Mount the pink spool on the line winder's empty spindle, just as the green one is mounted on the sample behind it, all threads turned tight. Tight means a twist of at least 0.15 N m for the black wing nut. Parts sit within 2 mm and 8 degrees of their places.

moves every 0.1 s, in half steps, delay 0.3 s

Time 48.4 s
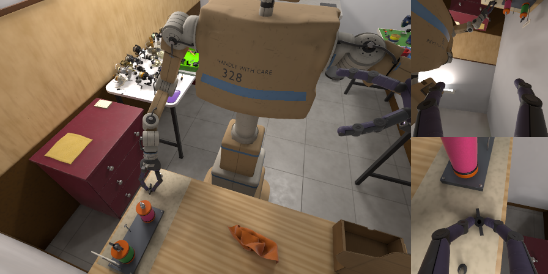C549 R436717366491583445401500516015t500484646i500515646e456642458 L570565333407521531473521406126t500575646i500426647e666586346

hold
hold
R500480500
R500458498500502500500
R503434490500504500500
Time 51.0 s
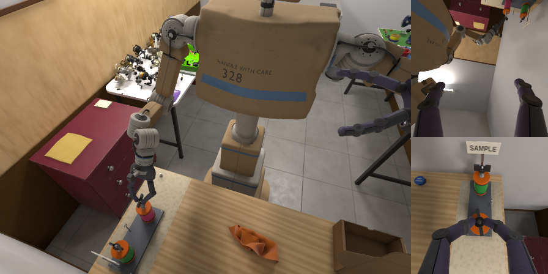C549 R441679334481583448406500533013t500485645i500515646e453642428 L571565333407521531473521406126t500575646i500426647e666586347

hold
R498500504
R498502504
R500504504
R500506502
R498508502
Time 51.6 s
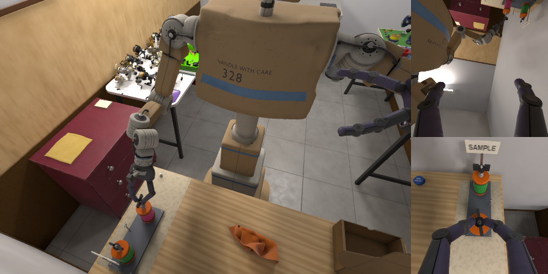C549 R441680335481583448406500533013t500485645i500515646e452642429 L571565333407521531473521406126t500575646i500426647e666586347

R498508502
R498508504
R500508504
R500506502
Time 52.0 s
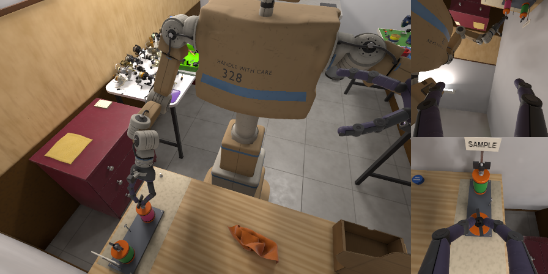C549 R441682335481583448406500533013t500485645i500515646e451642429 L571565333407521531473521406126t500575646i500426647e666586347

R500504502
R500502502
R500502502
hold
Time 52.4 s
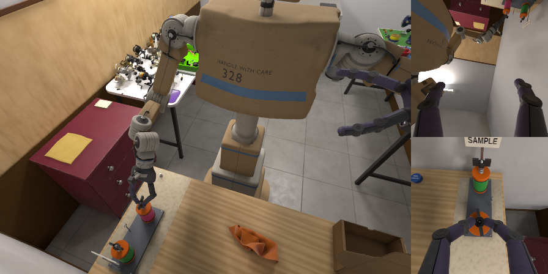C549 R441684335481583448406500533013t500485645i500515646e450641430 L570565333407521531473521406126t500575646i500426647e666586347

hold
R500498502500518500500
R502498502500534500500
R504498502500540500500
R504498502498540500500
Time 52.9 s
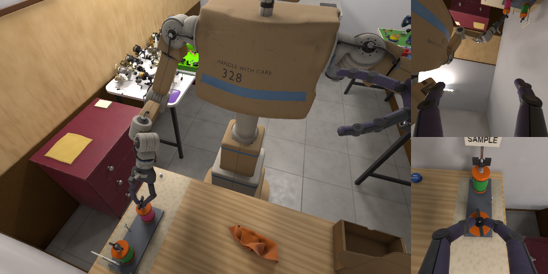C549 R441684335481583448406500533013t500485645i500515646e449641431 L570565333407521531473521406126t500575646i500426647e666586347

R504498502498540500500e487488471
R504498502500542500500
R504498502500542500500
R504498502500538500500t500515494i500477490
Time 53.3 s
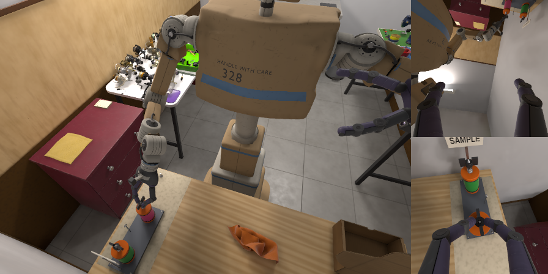C549 R441684334467583455419500559013t500485645i500515646e446639427 L570565333407521531473521406126t500575646i500426647e666586347

R502498504500526500500t500505498i500492497
Rt500499500i500501500
Rt500497500i500503500
Rt500496500i500504500
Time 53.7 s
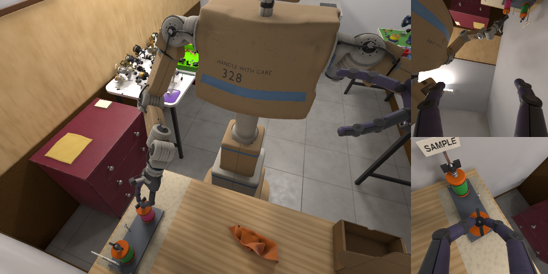C549 R441684334456583466438500579014t500485645i500515646e445636419 L570565333407521531473521406126t500575646i500426647e666586347

Rt500489500i500511500
Rt500491500i500509500
hold
hold
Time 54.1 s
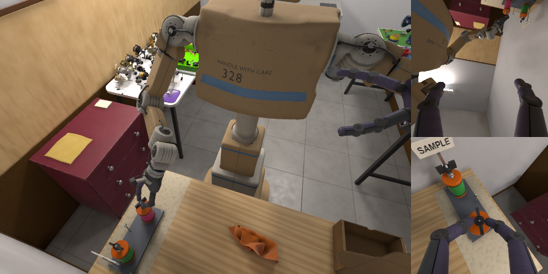C549 R441684335455583467440500580022t500480646i500519646e445636419 L571565333407521531473521406126t500575646i500426647e666586347

hold
R496494498500498498500
R480478486502486496500
R461462476505474493500
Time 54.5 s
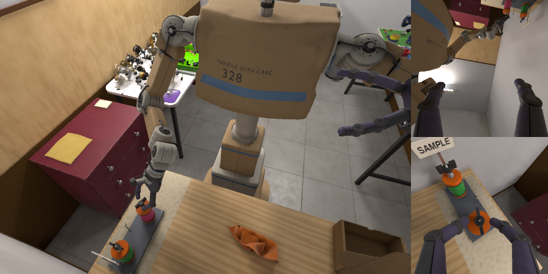C549 R441684335455583467440500580038t500472646i500527646e445636419 L571565333407521531473521406126t500575646i500426647e666586347

R445470490507468493500
R441486515507466493500
R456500537507466493500
R473506549508466495500
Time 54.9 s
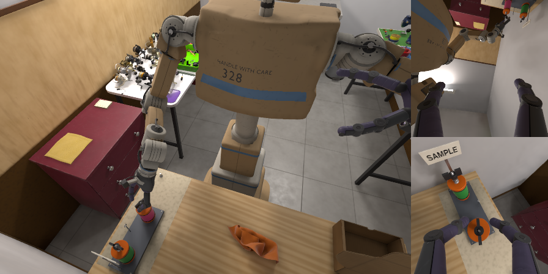C549 R436680331463585464431500572038t500472646i500527646e449638419 L571565333407521531473521406126t500575646i500426647e666586347

R499510544508468495500
R522518538512466497500
R535516522512466497500t500494503
R533504506512466497500t500494502
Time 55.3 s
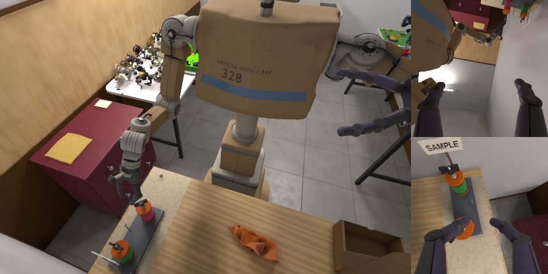C549 R429680339478589460414501551033t500478644i500527646e465645423 L570565333407521531473521406126t500575646i500426647e666586347

R529496493512466497500t500499501
R528496479512466497500t500499500
R521496468512466499500
R510498461512466499500
